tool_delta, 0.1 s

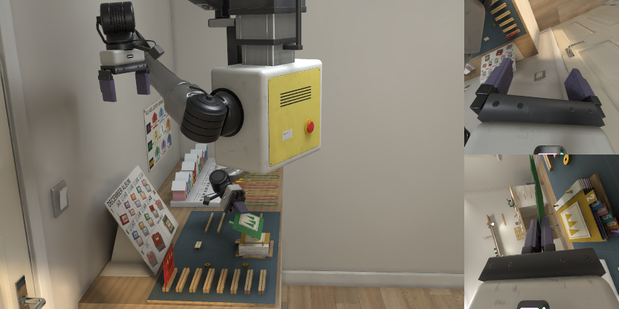R 13 708 1727, 47 42 -78, -38 89 25, 5. L -258 184 1221, 3 100 -1, -62 1 -78, 94. Base. Camera 855, -1 27 96, 100 3 0

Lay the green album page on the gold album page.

R479510496516496525495 L500500500 B500500500
